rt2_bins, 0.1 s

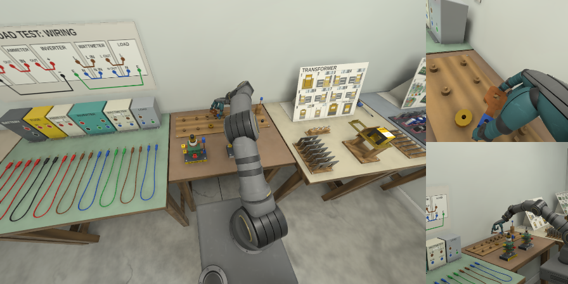R 619 26 84, -16 35 -92, 90 43 0, 47, tips 13 -1 105, 13 80 106, 6 38 53. Base. Head -10 52. Camera 14 146 613, 61 -11 -79, -17 -99 0

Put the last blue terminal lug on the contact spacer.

0 117 122 134 128 128 141 154 128 128 128 128 128 128 128 128 128 128 128 128 128 128
